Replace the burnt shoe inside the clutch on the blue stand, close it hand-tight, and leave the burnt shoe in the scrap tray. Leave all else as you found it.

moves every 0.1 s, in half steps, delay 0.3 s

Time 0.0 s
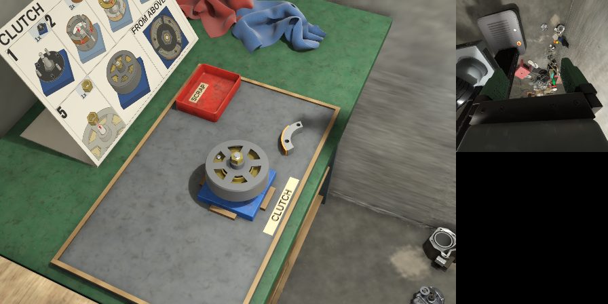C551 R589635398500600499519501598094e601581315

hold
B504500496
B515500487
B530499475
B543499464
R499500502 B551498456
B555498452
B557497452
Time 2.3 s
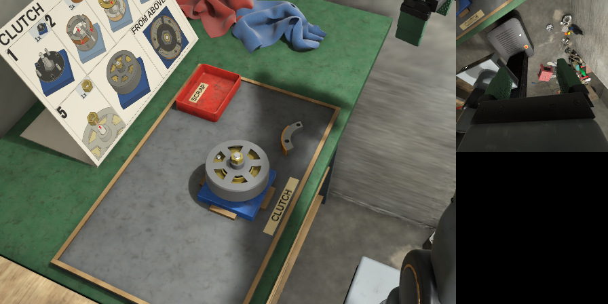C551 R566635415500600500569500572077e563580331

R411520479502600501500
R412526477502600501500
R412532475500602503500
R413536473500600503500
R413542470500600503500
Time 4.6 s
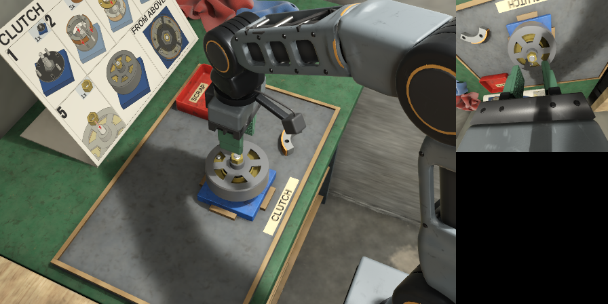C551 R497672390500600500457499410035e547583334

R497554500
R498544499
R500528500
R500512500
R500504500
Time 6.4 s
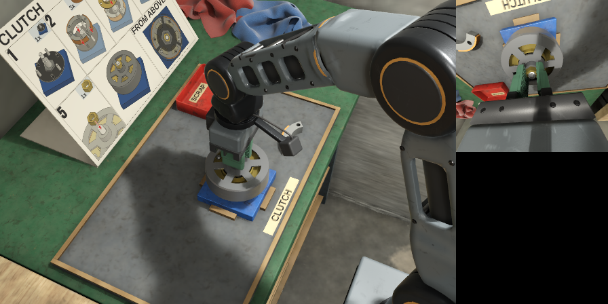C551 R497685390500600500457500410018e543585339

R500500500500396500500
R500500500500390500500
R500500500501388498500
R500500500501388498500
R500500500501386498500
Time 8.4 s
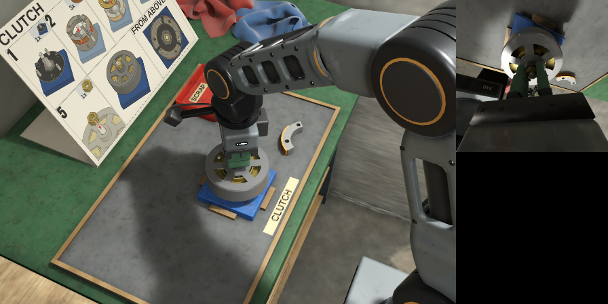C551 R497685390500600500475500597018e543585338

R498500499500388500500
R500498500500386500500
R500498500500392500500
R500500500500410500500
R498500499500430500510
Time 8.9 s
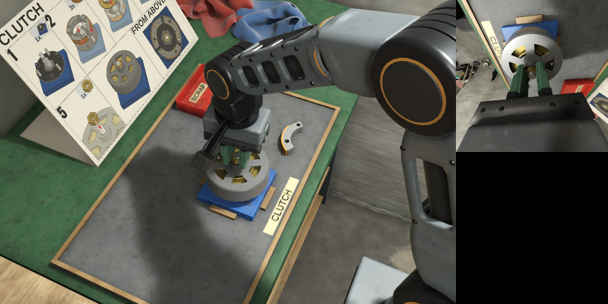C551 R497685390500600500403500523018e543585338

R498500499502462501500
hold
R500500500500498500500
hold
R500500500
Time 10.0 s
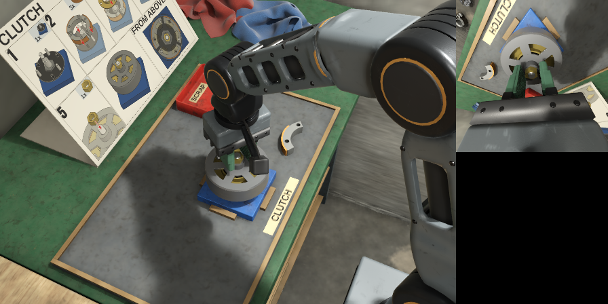C551 R497685390500600500413500451028e543585338

R500500500500602500500
R500500500500610500500
R500500500499614502500
R500500500499612502500
R500500500500612500500
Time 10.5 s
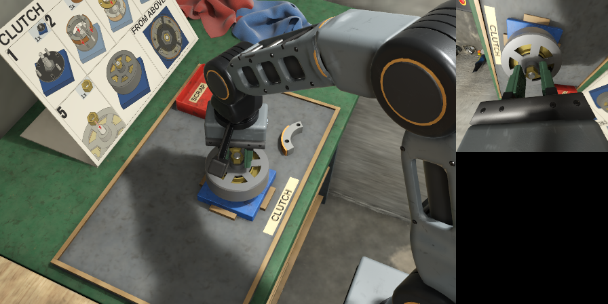C551 R497685390500600500402500520028e543585338

R500500500500612500500
R500500500500612500500
R500500500499614502500
R500500500499614502500
R500500500500612500500
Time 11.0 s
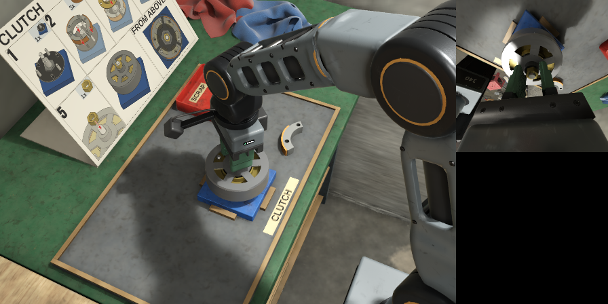C551 R497685390500600500471500596028e543585338

R500498500500612500500
R500500500499614502500
R500500500499612502500
R500500500500612500500
R500500500500612500500
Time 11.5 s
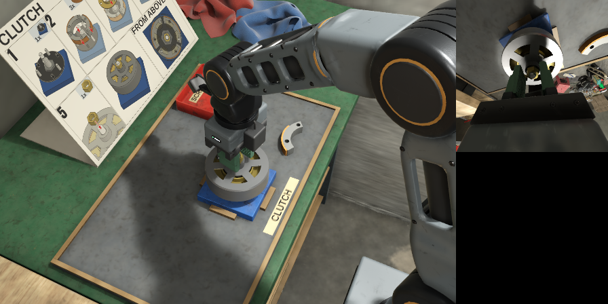C551 R497684390500600500571500571028e543585338

R500500500499612502500
R500500500499612502500
R500500500500614500500
R500500500500612500500
R500500500500614500500
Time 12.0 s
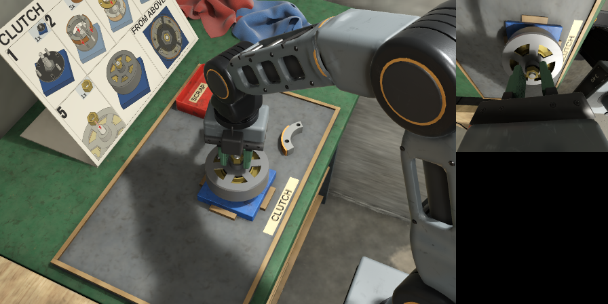C551 R497685390500600500598500482028e543585338

R500500500500610500500
R500500500502592501500
R500500500502568501472
R500498500499538502500
hold
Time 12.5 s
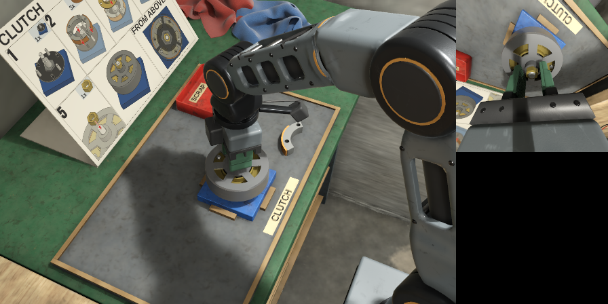C551 R497685390500600500530500405028e543585338

hold
hold
hold
hold
hold
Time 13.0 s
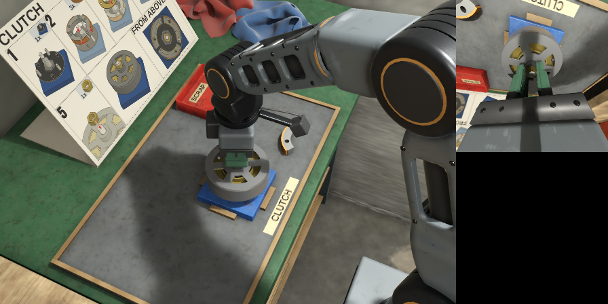C551 R497684390500600500498500400018e543585338

R500500500501474498500
R500500500501442498500
R500500500501416498500
R500500500501398498500
R500500500501388498500
R500500500500386500500
R499500502500388500500
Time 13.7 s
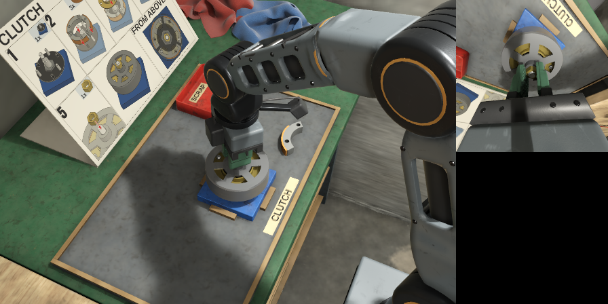C551 R497684390500600500546500411018e543585338

R499500502501386498500
R499500502501386498500
R499500502500388500500
R499500502500388500500
R499500502501388498500
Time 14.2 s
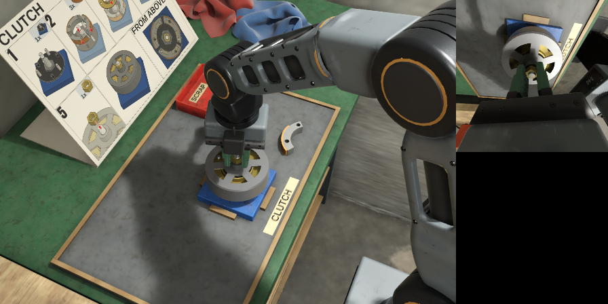C551 R497684390500600500600500499018e543585338

R499500502501388498500
R499500502501386498500
R499500502501388498500
R497500500500388500500
R497500500500388500500
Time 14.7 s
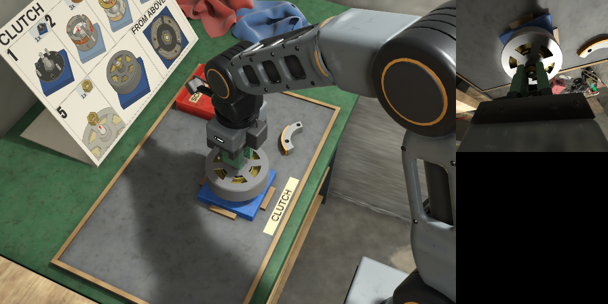C551 R497684390500600500548500588018e543585338

R497500500501386498500
R497500500503386500500
R497500500500386500500
R497500500500388500500
R498500499500388500500
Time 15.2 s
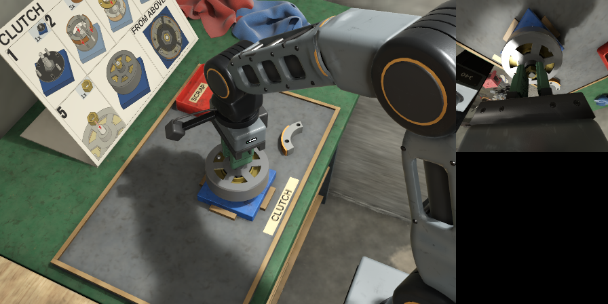C551 R497684390500600500455500589018e543585338

R498500499500388500500
R498500499500390500500
R498500499500408500500
R498500499500432500510
R498500499500462500500
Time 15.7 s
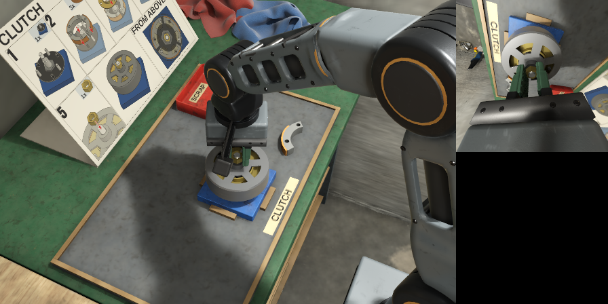C551 R497684390500600500400500492018e543585338

hold
hold
hold
hold
hold
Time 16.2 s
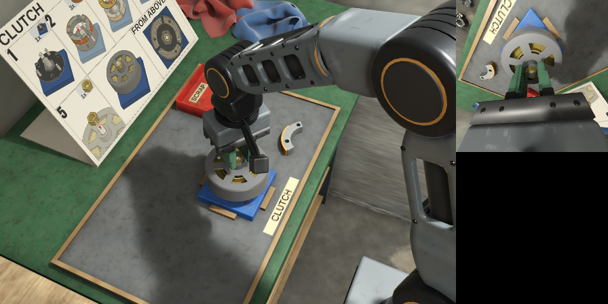C551 R497684390500600500413500451022e543585338

hold
R502500501500526500500
R502500501500556500500
R500500500500584500500
R500500500500604500500
R500500500500610500500
R500500500500612500500
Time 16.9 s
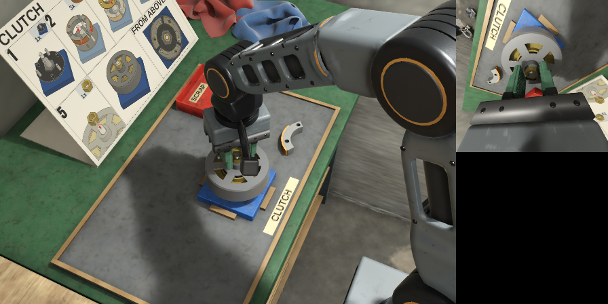C551 R497684390500600500404500470028e543585338

R500500500500612500500
R500500500500612500500
R500500500499614502500
R500500500500612503500
R500500500500614500500
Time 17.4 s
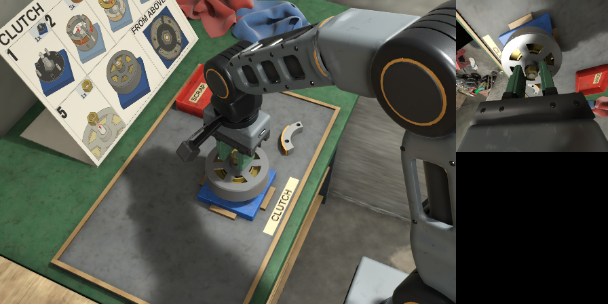C551 R497684390500600500426500567028e543585338

R500500500500612500500
R500500500500612500500
R500500500499614502500
R500500500499614502500
R500500500500612500500
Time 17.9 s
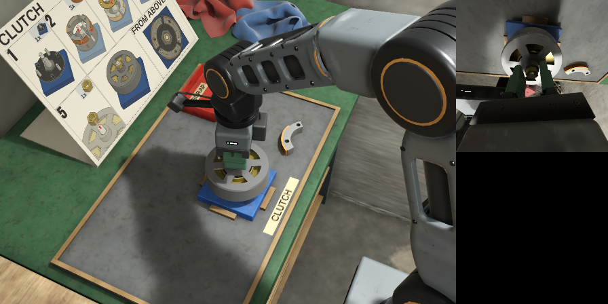C551 R497684390500600500524500597028e543585338

R500500500500612500500
R500500500499614502500
R500500500499614502500
R500500500500612500500
R500500500500612500500
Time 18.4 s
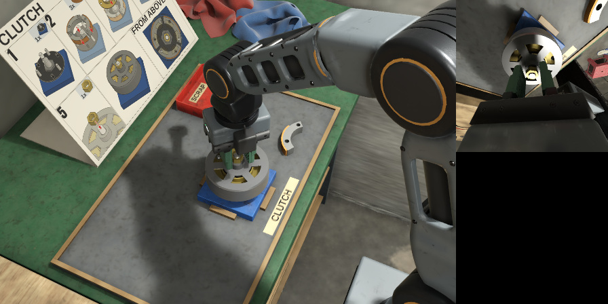C551 R497684390500600500597500525028e543585338

R500500500500612500500
R500500500500612500500
R498500499502610501500
R500500500502592501500
R500498500499568502472
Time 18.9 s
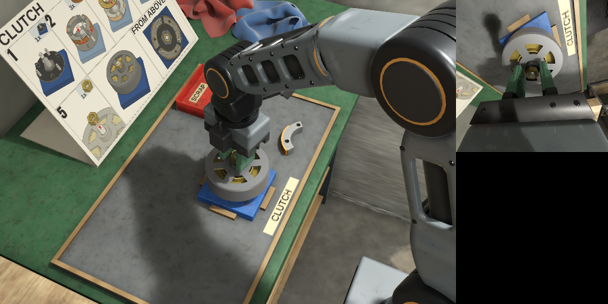C551 R497684390500600500567499426028e543585338

R500500500499538502500
hold
hold
R500500500500500500500
hold
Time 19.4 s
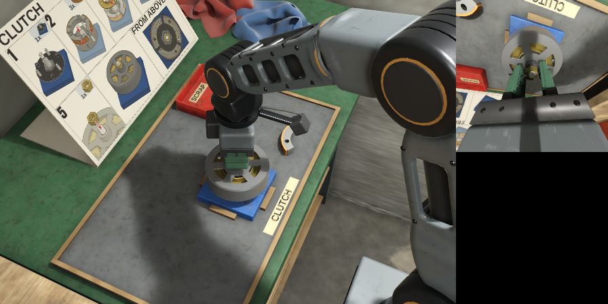C551 R497684390500600500499500400028e543585338

hold
hold
hold
hold
hold
hold
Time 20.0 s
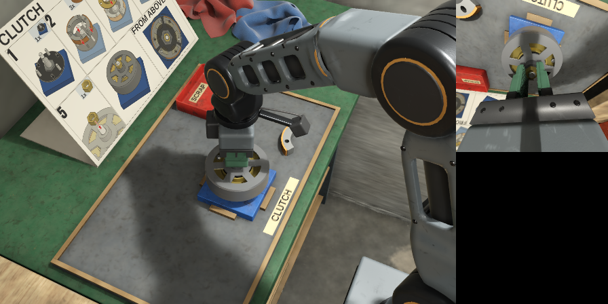C551 R497684390499600500499500400019e543585338

R500500500501474498500
R500500500501442498500
R500500500500416500500
R500500500501398498500
R500500500501388498500
R500498500501386498500
R500498500501386498500
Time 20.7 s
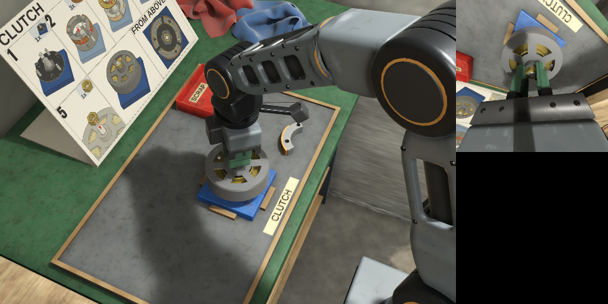C551 R497684390500600500537500407018e543585338

R499498502501388498500
R499498502501388498500
R499498502501388498500
R499498502501388498500
R499498502501388498500
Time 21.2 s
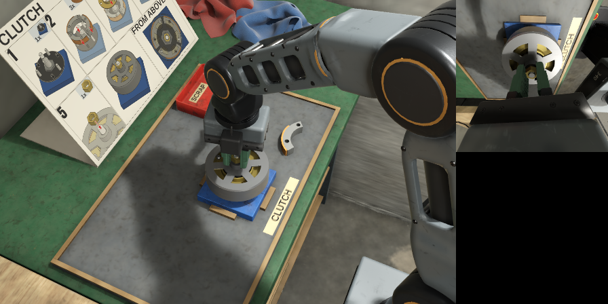C551 R497684390500600500599500488018e543585338

R499498502501388498500
R499498502501386498500
R499498502501386498500
R497498500501388498500
R497498500501386498500
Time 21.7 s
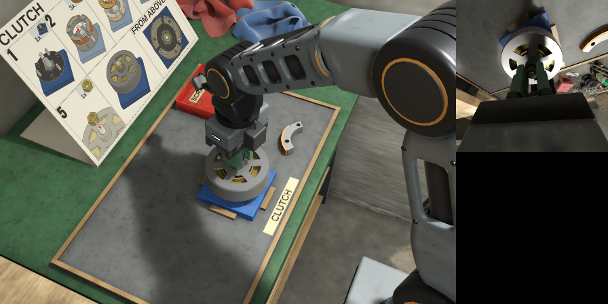C551 R497684390500600500566500575018e543585338

R497498500500386500500
R497498500502386501500
R497498500502388501500
R498498499500388500500
R498498499501388498500
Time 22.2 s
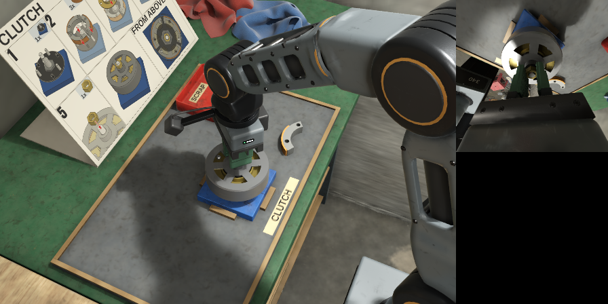C551 R497684390500600500455501589018e543585338

R498498499501386498500
R498498499500390500500
R498498499500408500500
R498498499500432500510
R498500499500462500500
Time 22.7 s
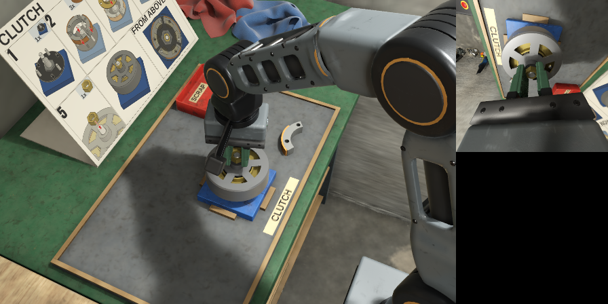C551 R497684390500600500400500502018e543585338

hold
hold
R502500501500500500500
hold
hold
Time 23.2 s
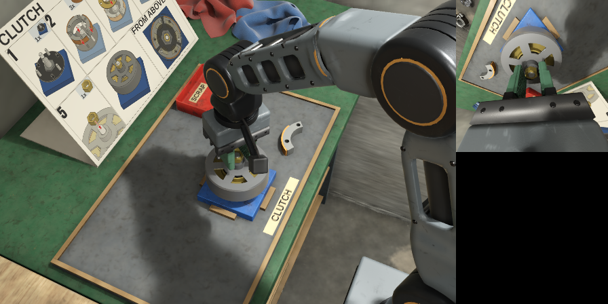C551 R497684390500600500413500451028e543585338

hold
R500500500500528500500
R500500500500558500500
R500500500500584500500
R500500500500602500500
R500498500499610502500
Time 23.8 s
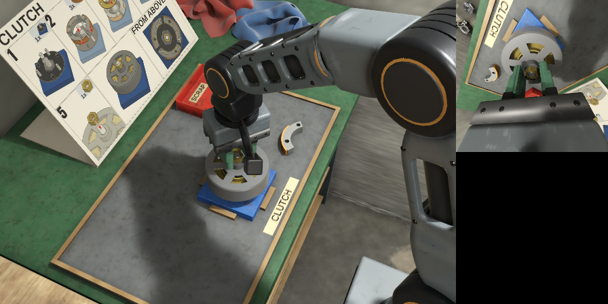C551 R497684390500600500409500459028e543585338

R500498500499614502500
R500500500500614500500
R500500500500612500500
R500500500500612500500
R500500500500612500500
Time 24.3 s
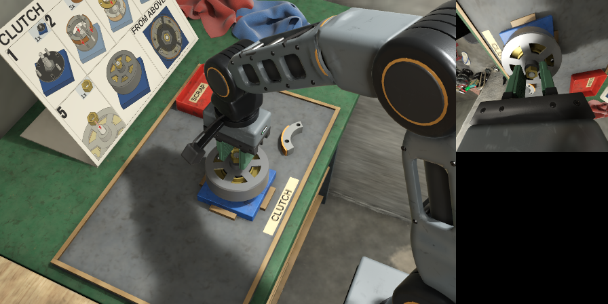C551 R497684390500600500413500550028e543585338

R500500500500612500500
R500500500499614502500
R500500500499614502500
R500500500500612500500
R500500500500612500500
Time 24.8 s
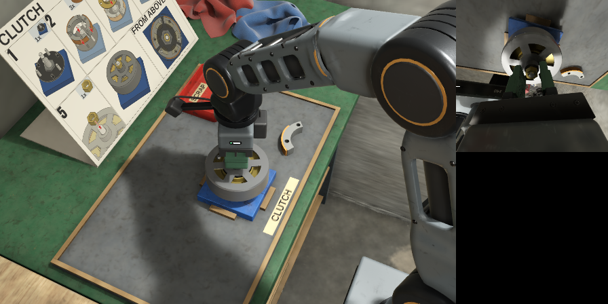C551 R497684390500600500514500599028e543585338

R500500500500612500500
R500500500500614500500
R500500500499614502500
R500500500500612503500
R500500500500612500500
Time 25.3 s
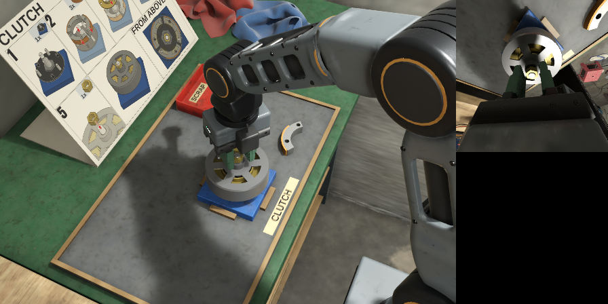C551 R497684390501600500594500534028e543585338

R498500499500614500500
R500500500500612500500
R500500500499612502500
R500500500499610502500
R500500500500592500500
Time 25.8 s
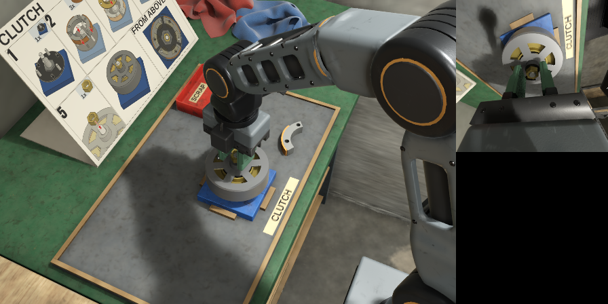C551 R497684390500600500575500433028e543585338

R500500500500570500472
R500500500500538500500
hold
hold
hold
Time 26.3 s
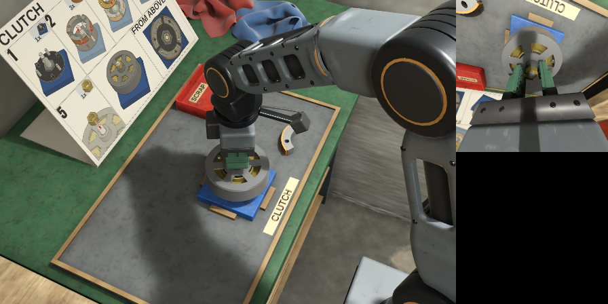C551 R497684390500600500500500400028e543585338

hold
hold
hold
R500500500502474501500
R500500500502444501500
R500500500501416498500
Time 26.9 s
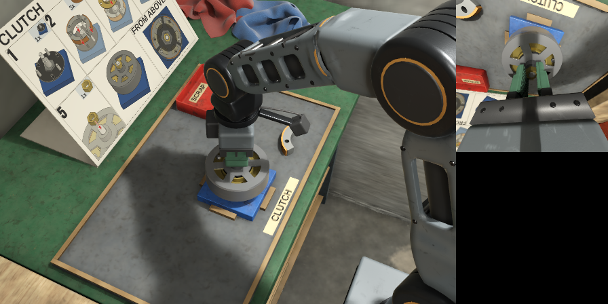C551 R497684390500600499499499400018e543585338

R500500500501396498500
R500498500500388500500
R500498500500388500500
R500498500501388498500
R499498502501386498500
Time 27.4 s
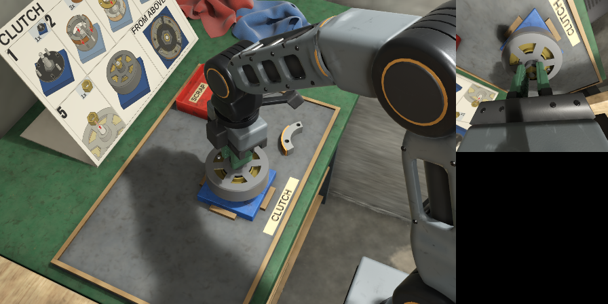C551 R497684390500600500556500417018e543585338

R499498502501386498500
R499498502501388498500
R499498502501388498500
R499498502501386498500
R499498502501386498500
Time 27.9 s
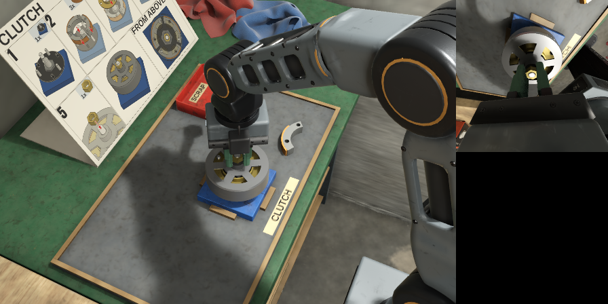C551 R497684390500600500598500520018e543585338

R499498502501386498500
R499498502501388498500
R499498502502386501500
R499498502502386501500
R497498500501388498500
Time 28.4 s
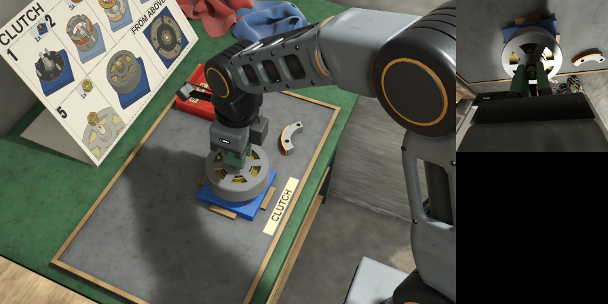C551 R497684390500600499529500596018e543585338

R497498500501388498500
R497498500502388501500
R498498499502388501500
R498498499502386501500
R498498499500386500500
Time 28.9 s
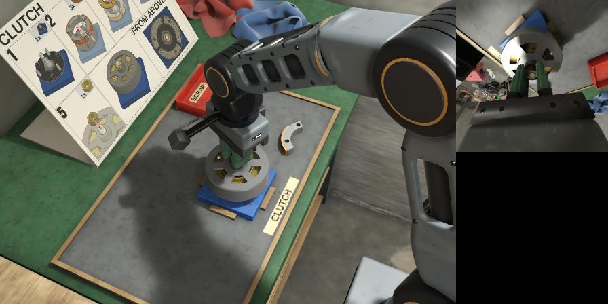C551 R497684390500600500429501570018e543585338

R498498499501392498500
R500498500502408501500
R500498500500432500510
R500498500500462500500
hold
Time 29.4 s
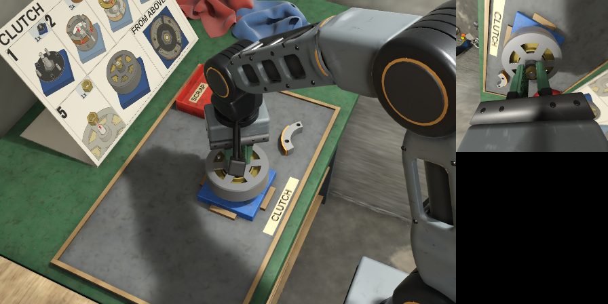C551 R497684390500600500402500482018e543585338

R500500500
R500502500500500500500
hold
hold
R500500500500528500500
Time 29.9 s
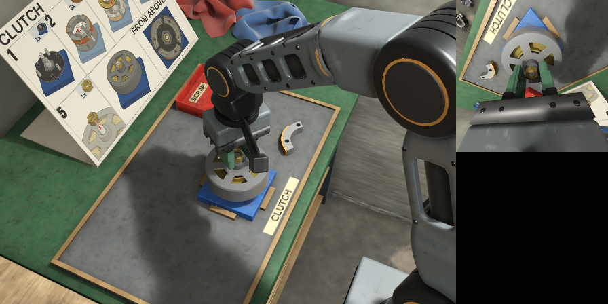C551 R497684390500600500413500451028e543585338

R500500500500558500500
R500500500500584500500
R500500500500602500500
R500500500500610500500
R500500500499612502500
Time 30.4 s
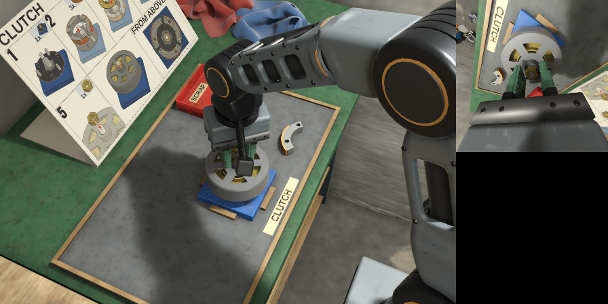C551 R497684390500600500404500471028e543585338

R500500500499614502500
R500500500500612500500
R500500500500612500500
R500500500500612500500
R500498500499612502500
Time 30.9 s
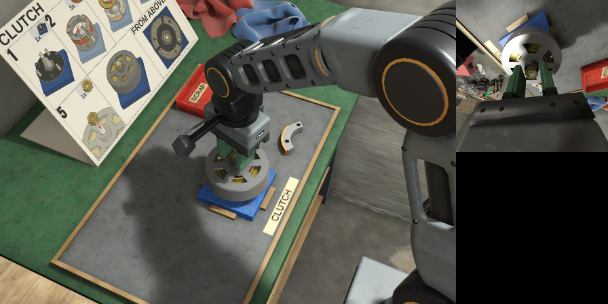C551 R497684390500600500434500575028e543585338

R500498500499612502500
R500500500500612500500
R500500500500614500500
R500500500499614502500
R500500500499612502500
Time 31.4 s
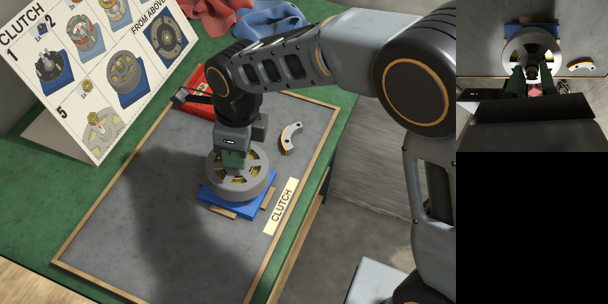C551 R497684390500600500535500594028e543585338

R500500500500612500500
R500500500500614500500
R500500500500612500500
R500500500499612502500
R500500500499612502500
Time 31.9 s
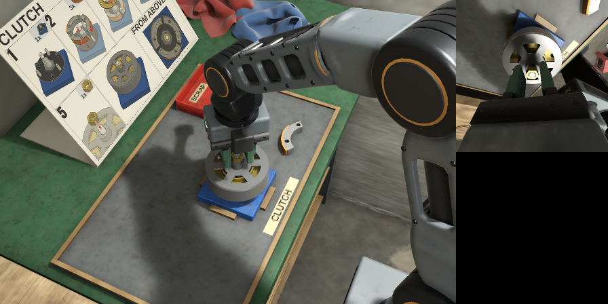C551 R497684390500600500597500524028e543585338

R500500500500612500500
R500500500500612500500
R500500500502610501500
R500500500502592501500
R500500500500568500472
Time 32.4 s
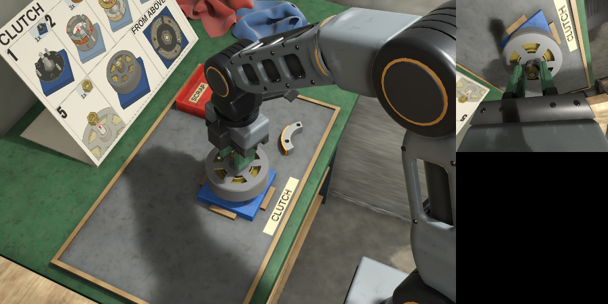C551 R497684390500600500559500419028e543585338

R500500500500538500500
R500500500500512500500
hold
hold
hold
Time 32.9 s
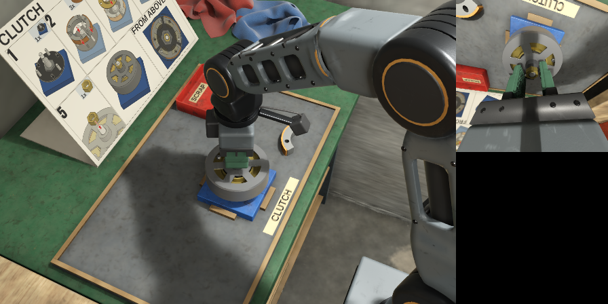C551 R497684390500600500499500400028e543585338

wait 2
R500500500500476500500
R500500500500450500500
R500500500500424500500
R500500500500404500500
R500500500500398500500
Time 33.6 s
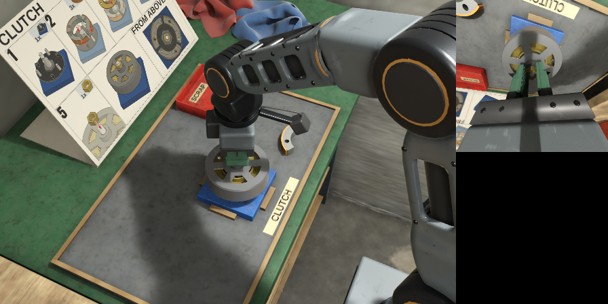C551 R497684390500600500506500400018e543585338

R500498500501396498500
R500498500501396498500
R500498500501394498500
R500498500501394498500
R500498500501394498500
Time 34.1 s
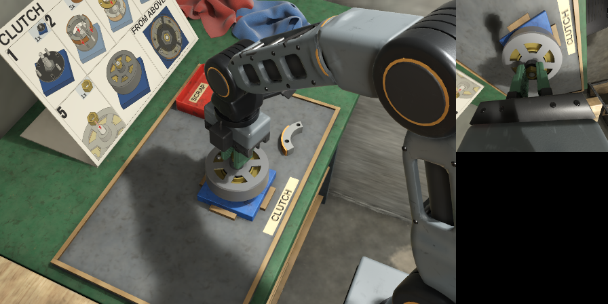C551 R497684390500600500580500440018e543585338

R499498502501394498500
R499498502501396498500
R499498502501396498500
R499498502501394498500
R499498502501394498500
